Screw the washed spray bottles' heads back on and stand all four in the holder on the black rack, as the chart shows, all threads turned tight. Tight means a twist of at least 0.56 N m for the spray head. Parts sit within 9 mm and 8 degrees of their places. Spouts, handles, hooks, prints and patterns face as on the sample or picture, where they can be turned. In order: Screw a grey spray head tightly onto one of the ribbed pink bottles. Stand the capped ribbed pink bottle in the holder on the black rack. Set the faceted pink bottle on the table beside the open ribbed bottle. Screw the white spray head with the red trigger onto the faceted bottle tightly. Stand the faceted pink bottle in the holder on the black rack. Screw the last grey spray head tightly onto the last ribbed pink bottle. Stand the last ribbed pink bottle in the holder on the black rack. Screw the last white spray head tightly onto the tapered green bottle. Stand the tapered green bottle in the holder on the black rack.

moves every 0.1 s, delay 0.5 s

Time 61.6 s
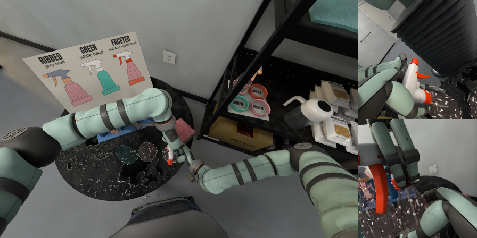C564 R504640275413549498498500600059t513505605i518575606m503579605e603581262 L504620275499600498450501587027t514481604i517442605m503443605e432573264 E488534

hold
R500499498501499500500
R500498498501499500500
hold
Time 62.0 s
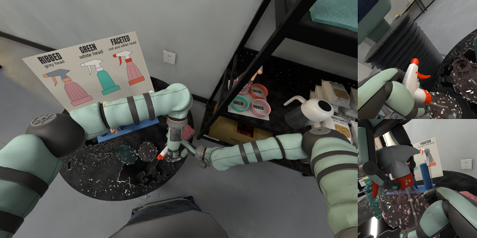C564 R505640275420550467462500593060t513505605i518576606m503579605e604573267 L504620276498600499500501600027t513481604i517443605m503442605e443568267 E488534

Rt498519499i500486500m500492500
Rt499506500i500495500m500497500 L499498499
Rt500499500i500501500m500501500 L499497499
Rt500499500i500501500m500501500 L499496500500501500500
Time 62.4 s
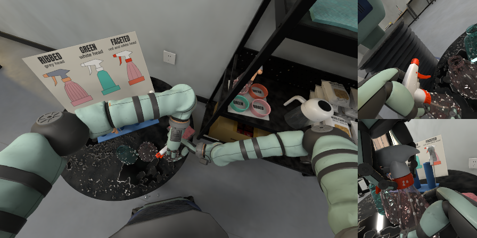C564 R505640275422550462457501590059t513505605i518576606m503579605e604571268 L504620276498600499509501600027t512481604i517443605m503442605e446567268 E488534

Rt499499500i500501500m500501500
Rt499499500i500501500m500502500 L500496499
Rt498493500i500505500m500505500
Rt498487498i500510499m500512499 L499496499
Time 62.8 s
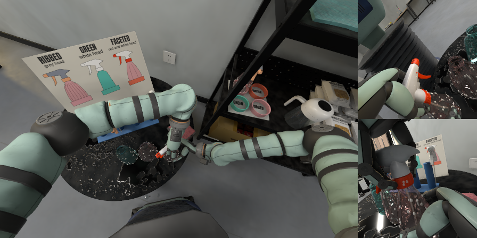C564 R505640275422550462457501590063t514504605i518577605m503580605e604571268 L504619276498600499509501600027t512481604i517443605m503442605e446566268 E488534

R498499499500501500500t499488497i499510498m500511498 L499496499500498500500
R499498499500504500500t500493498i499505499m500505499 L500497499500488500500
R499498498500509500500m500499500 L500498498500476500500
R499498497500514500500m500497501 L499499498500463500500
